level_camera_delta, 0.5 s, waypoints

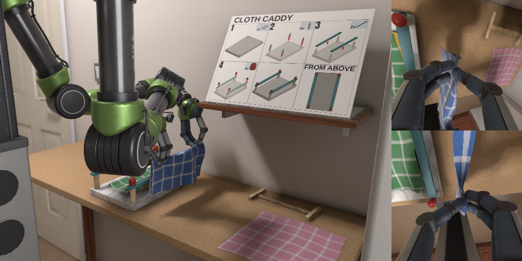R -121 330 963, 5 100 -3, 80 -6 -59, 0, tips 0 5 142, 12 21 146, -12 21 146. L 11 322 1112, 28 94 -20, 76 -34 -56, 0, tips 0 1 143, 12 -13 146, -12 -15 145. Base. Camera 501, 0 24 97, 100 -1 0

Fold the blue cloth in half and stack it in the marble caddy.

R489462531503500505501t500509495i500490497m500491497 L489463530508500512500t500490495i500510497m500508498 B500500500
